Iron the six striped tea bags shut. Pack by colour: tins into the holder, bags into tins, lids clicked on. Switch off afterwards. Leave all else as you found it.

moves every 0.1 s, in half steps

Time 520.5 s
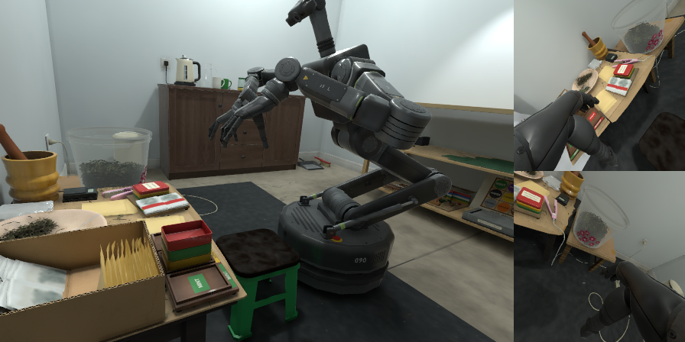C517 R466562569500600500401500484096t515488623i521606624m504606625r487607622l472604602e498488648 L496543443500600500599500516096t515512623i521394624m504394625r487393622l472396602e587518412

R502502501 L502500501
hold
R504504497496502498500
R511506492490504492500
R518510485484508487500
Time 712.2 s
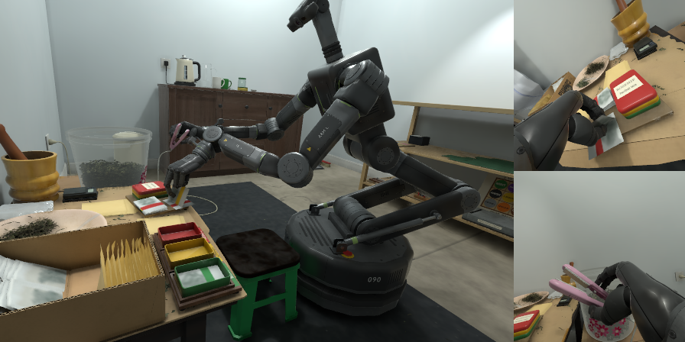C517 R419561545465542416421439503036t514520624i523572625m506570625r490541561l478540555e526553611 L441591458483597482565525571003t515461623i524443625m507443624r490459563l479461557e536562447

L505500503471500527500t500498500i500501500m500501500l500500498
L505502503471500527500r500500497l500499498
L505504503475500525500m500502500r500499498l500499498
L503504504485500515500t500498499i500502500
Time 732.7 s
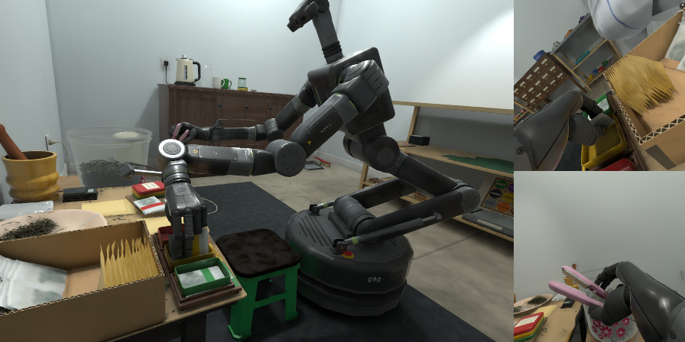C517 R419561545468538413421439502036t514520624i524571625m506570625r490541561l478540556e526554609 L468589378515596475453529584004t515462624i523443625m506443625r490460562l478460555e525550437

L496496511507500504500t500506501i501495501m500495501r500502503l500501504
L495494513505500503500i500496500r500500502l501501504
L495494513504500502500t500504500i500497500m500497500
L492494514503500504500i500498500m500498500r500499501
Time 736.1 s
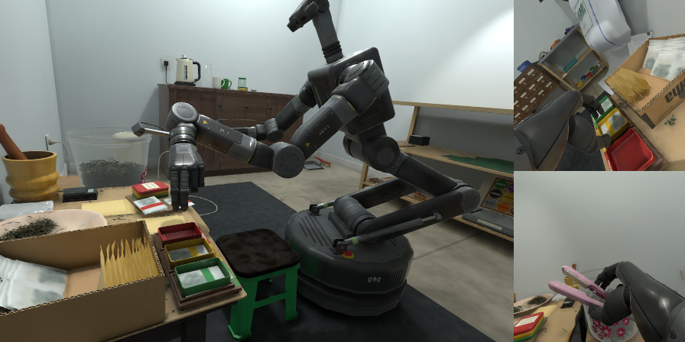C517 R419562545468538413421439502036t514520624i524571625m506570625r490541561l478540556e526554609 L463570395507598479472522593043t515482624i524424626m506424626r491460566l479461560e526553443

L486500570502536501500
L486500570502536501500t500502500
L487500573502536501500
L487502573503536499500
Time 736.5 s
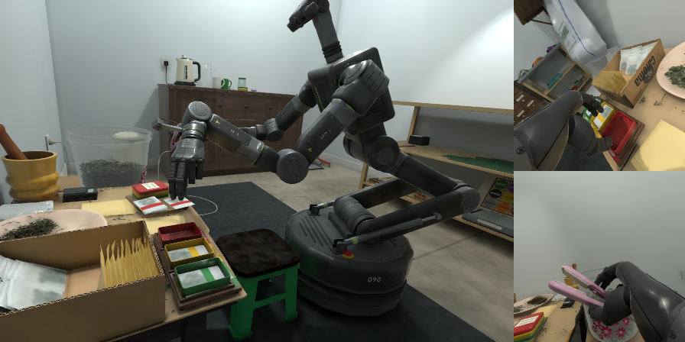C517 R419562545468538413421439502036t514520624i524571625m506570625r490541561l478540556e526554609 L459570410501598479498521598049t515485624i524421626m506421626r491460566l479461560e531559449

L486502575501538498500e518516517
L485502574502538501500e517514514
L486502575502536501500e516512516
L486500575502536501500
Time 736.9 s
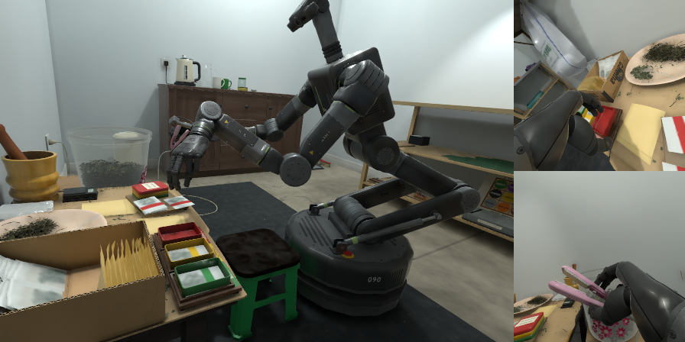C517 R419562545468538413421439502036t514520624i524571625m506570625r490541561l478540556e526554609 L455570426496598480524520595049t515486624i524421626m506421626r491460566l479461560e535562453

L486500575502538501500
L486504575503538499500
L486510575503536499500
L485514574502534501500
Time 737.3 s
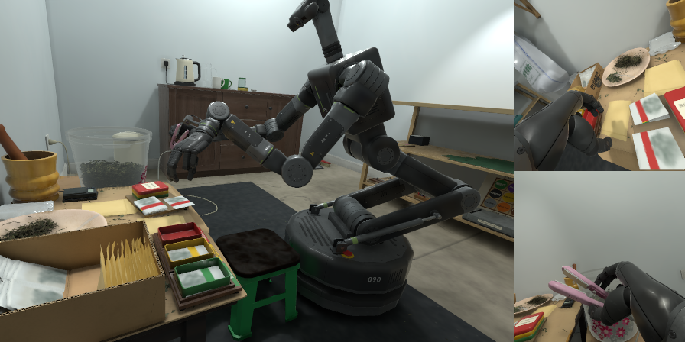C517 R419562545468538413421439502036t514520624i524571625m506570625r490541561l478540556e526554609 L451571442491598483550519585049t515486624i524421626m506421626r491460566l479461560e538564457

L484524575502534501500e511508509
L485532574502532501500e505504487
L489528558502526501500e500498470
L493518537502516501500e495494472
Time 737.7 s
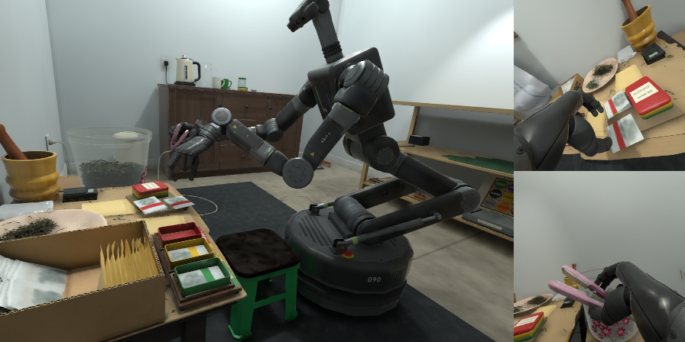C517 R419562545468538413421439502036t514520624i524571625m506570625r490541561l478540556e526554609 L448576457487598486567519571049t515486624i524421626m506421626r491460566l479461560e539565456

L498510517502508501500e496496482
L500506504
hold
hold
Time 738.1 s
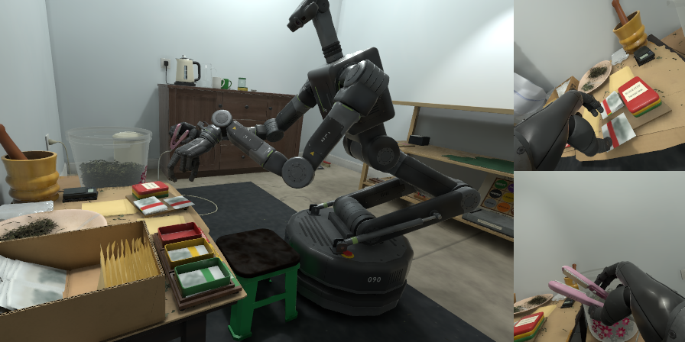C517 R419562545468538413421439502036t514520624i524571625m506570625r490541561l478540556e526554609 L447577460487598487570519569049t515486624i524421626m506421626r491460566l479461560e539565453

hold
hold
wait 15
L502506501
L497538505e496496477
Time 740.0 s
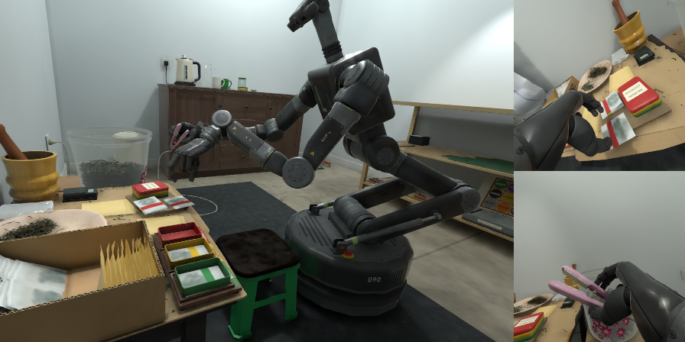C517 R419562545468538413421439502036t514520624i524571625m506570625r490541561l478540556e526554609 L447579460487598487570518569049t515486624i524421626m506421626r491460566l479461560e539565454

L490570510e493492462
L490576506e498494474
L494562506500502500500
L498546504
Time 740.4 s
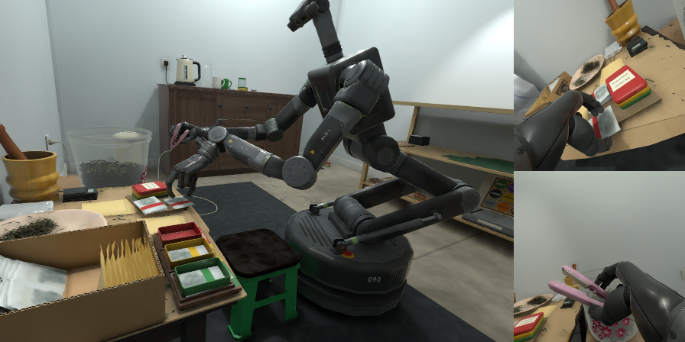C517 R419561545468538413421439502036t514520624i524571625m506570625r490541561l478540556e526554609 L445593462487598487570518569049t515486624i524421626m506421626r491460566l479461560e539564449

L502532501
L503518499
Lt500497500i500503500m500503500
L500506500496506503500i500501500m500501500
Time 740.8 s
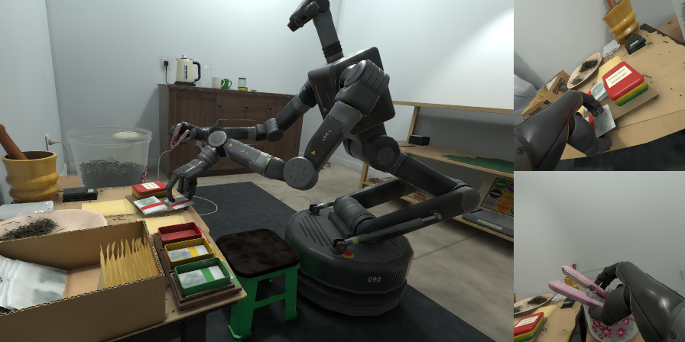C517 R419562545468538413421439502036t514520624i524571625m506570625r490541561l478540556e526554608 L445596462486598487571519568048t515485624i524422626m506422625r491460566l479461560e540565449

L500506500493512508500t500494499i500503499m500503499r499500498l500500498
L499504497494510506500t500496500i500505500m500505500r500500501l499500500
L497502496t500496500i500505500r500500501l500500501
L496500495503500499500t500497500i500504500m500504500l500500501
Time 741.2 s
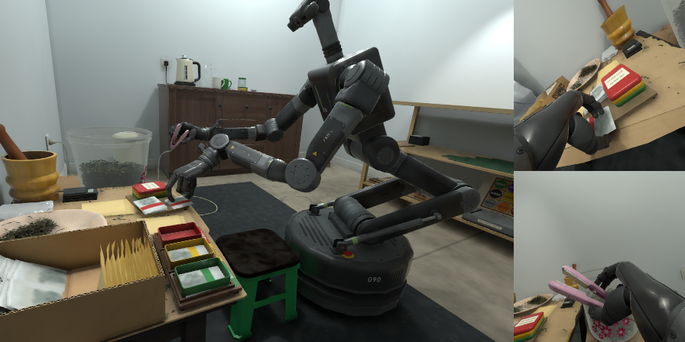C517 R419562545468538413421439502036t514520624i524571625m506570625r490541561l478540556e526554608 L444596461482597484573524564038t515479624i524427625m506426625r490460566l479461560e541565447

L496500495506500494500t500496500i500505500m500505500
L497496494512500486500i500505500e477484487
L495494493518500480500t500497500i500505500m500504500e466476479
L493494492520500477500t500496500i500505500m500504500e465476485
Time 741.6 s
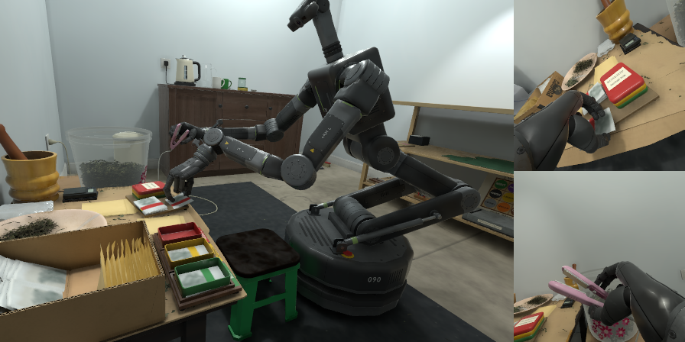C517 R419562545468538413421439502036t514520624i524571625m506570625r490541561l478540556e526554608 L443595460493600494575510565030t515476624i524432625m506431625r490460566l479461560e537562445

L493492492520500477500i500505500m500504500e468478496
L494494494513500484500t499496500i500505500m500504500
L494496494t499496500i500506500m500504500
L496498495501500498500t500496500m500504500
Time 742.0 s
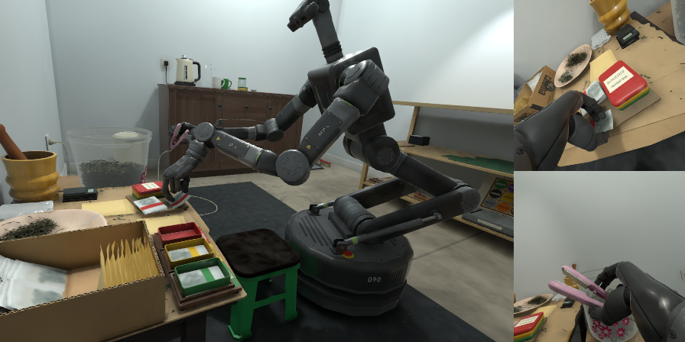C517 R419562545468538413421439502036t514520624i524571625m506570625r490541561l478540556e526554609 L442594459502600502575497566021t515472624i524438626m506435625r490460566l479461560e533559444

L496494495499500502500t500496500i500505500m500504500
L497494496491500511500t500496500m500504500
L501496498481500522500t500496500i500504500m500504500
L504498500477500526500t500495500m500504500
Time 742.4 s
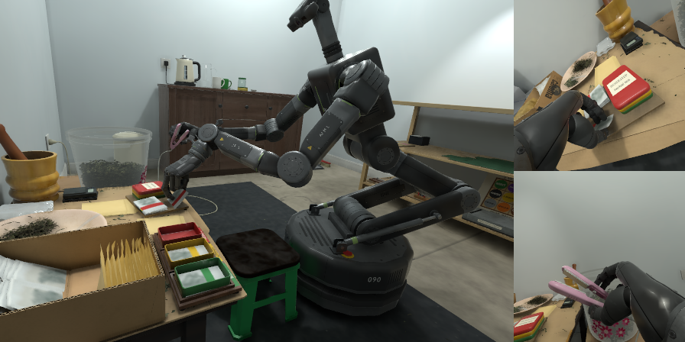C517 R419562545468538413421439502036t514520624i524571625m506570625r490541561l478540556e526554609 L441592458492599493575511565011t515468624i524442626m506440625r490460566l479461560e534560444

L504498502478500527500t500495500m500504500
L504500502478500527500t500499500i500502500m501500500
L504500505477500529500t500495499i499505499m500502499r500500499l500500499
L504500505477500529500t500495498i499505498m500503499r500500497l501500497
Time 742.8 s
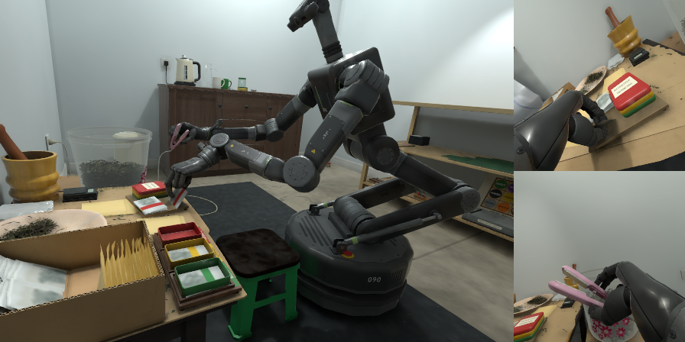C517 R419562545468538413421439502036t514520624i524571625m506570625r490541561l478540556e526554609 L441592459473593476570536561004t515463624i523446625m506443625r490460566l478461559e539563443

L507502504477500526500
L505502503477500526500i500503499r500500497
L505502503479500525500r500500497l500500498
L504502502486500517500l500500498
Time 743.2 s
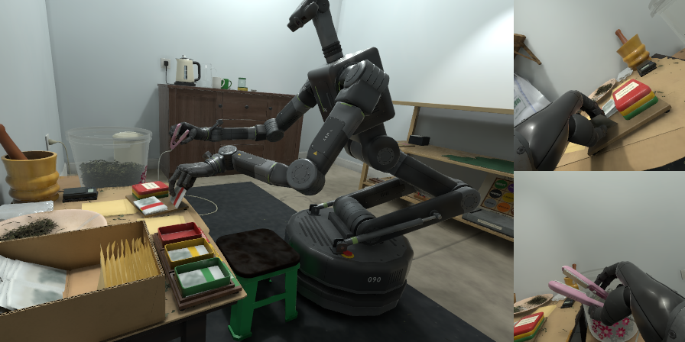C517 R419562545468538413421439502036t514520624i524571625m506570625r490541561l478540556e526554609 L442591459457582462562557554002t515463623i524447625m506444625r490460562l479461556e543565444

Lr500499498l500500498e498498495
Lr499499498l500499498
hold
Lr500499499
Lr500499499
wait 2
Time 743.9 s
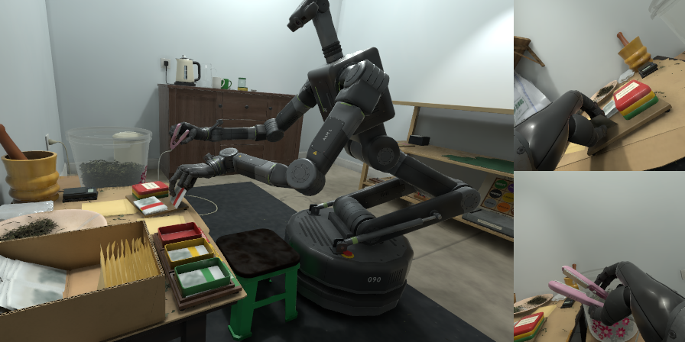C517 R419562545468538413421439502036t514520624i524571625m506570625r490541561l478540556e526554609 L442591459456581461561559553002t515463623i524447625m506444625r490458559l478460554e542565443

hold
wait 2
L500478500502504501500
L501456498504506502500
L503444499506510501500
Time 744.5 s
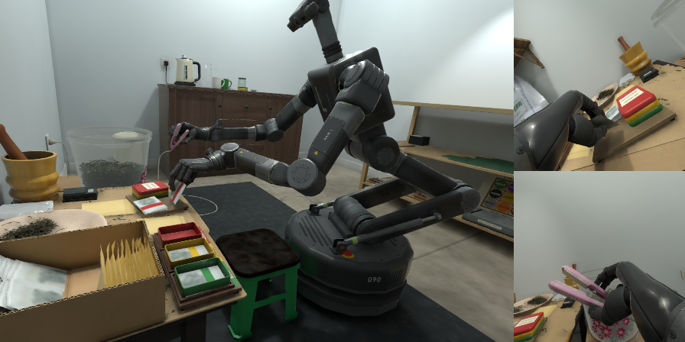C517 R419562545468538413421439502036t514520624i524571625m506570625r490541561l478540556e526554609 L441585459454581464562558552002t515463623i524447625m506444625r490458559l478460554e543565441

L504442502510516503500
L504436505513524505500
L505432507515528506500e508484448
L504428509515530506500e504478443
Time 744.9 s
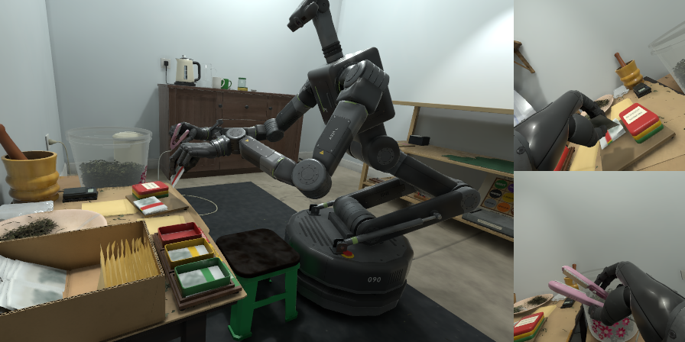C517 R419561545468538413421439502036t514520624i524571625m506570625r490541561l478540556e526554609 L442571461446582481569556546002t515463623i524447625m506444625r490458559l478460554e545563433

R501500494 L504428509516532504500
R501502464 L504428509518532505500
R503500433 L504426509517532507500
R504500418 L504430509517530507500
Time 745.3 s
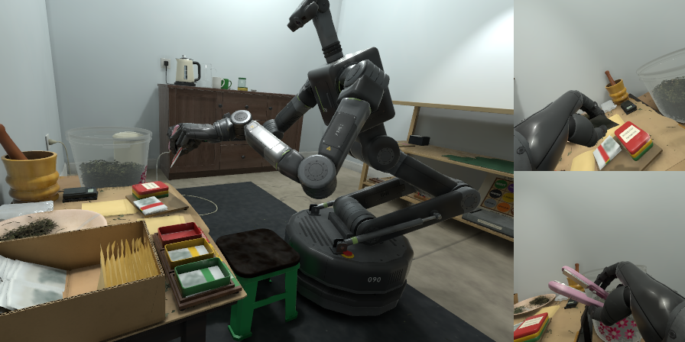C517 R419562535468538413421439502036t514520624i524571625m506570625r490541561l478540556e525555605 L442555464441581504576554535002t515463623i524447625m506444625r490458559l478460554e546558422

R503500415 L505432512518530505500e497466452
R502500417 L504442514518532505500e497464452
R502500417 L503452515517532507500e501466457
R503502415 L503462515515532506500
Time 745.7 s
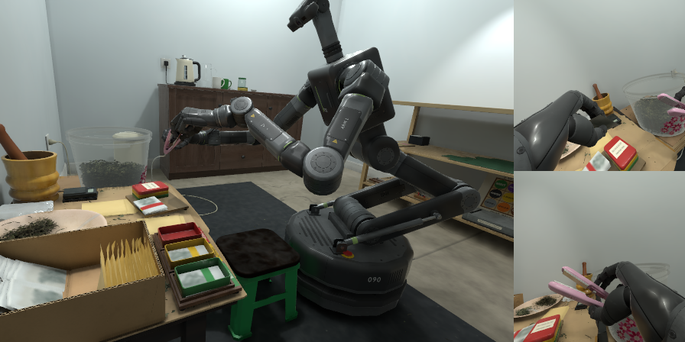C517 R419562517468538413421439502036t514520624i524571625m506570625r490541561l478540556e522557596 L443544468441576527581554523002t515463623i524447625m506444625r490458559l478460554e546551413

R503500415 L503462515517532507500
R504502418 L505466516518530505500
R502502417 L504468518518530505500
R502500417 L503470520516532504500
